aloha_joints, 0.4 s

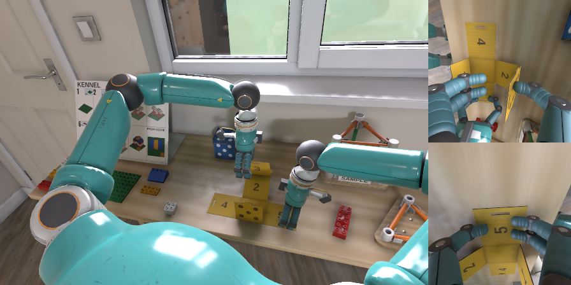R joints 115 63 -87 117 96 -66 -111, 442 -81 4, -6 20 -98, -99 -14 3, 34, tips 0 -26 130, 12 25 131, -12 25 130. L joints 133 51 -90 98 -69 83 80, 487 46 106, -8 -1 -100, 99 13 -8, 41, tips 0 30 130, 12 -28 131, -12 -28 131. Torso joints 328. Base. Camera -35 -165 659, 68 40 -61, 43 -90 -12
[2.317, 0.891, -1.562, 1.712, -1.212, 1.442, 1.402, 0.32, 0.000, 0.030, 0.130, 0.012, -0.028, 0.131, -0.012, -0.028, 0.131, 2.005, 1.104, -1.516, 2.035, 1.669, -1.155, -1.934, 0.27, 0.000, -0.026, 0.130, 0.012, 0.025, 0.131, -0.012, 0.025, 0.130, 0.328, 0.000, 0.000, 0.000]

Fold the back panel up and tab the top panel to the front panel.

[2.275, 0.900, -1.505, 1.776, -1.016, 1.486, 1.445, 0.32, 0.000, 0.028, 0.130, 0.012, -0.028, 0.131, -0.012, -0.028, 0.131, 1.992, 1.103, -1.524, 2.039, 1.649, -1.137, -1.929, 0.30, 0.000, -0.027, 0.130, 0.012, 0.033, 0.137, -0.012, 0.025, 0.130, 0.328, 0.000, 0.000, 0.000]
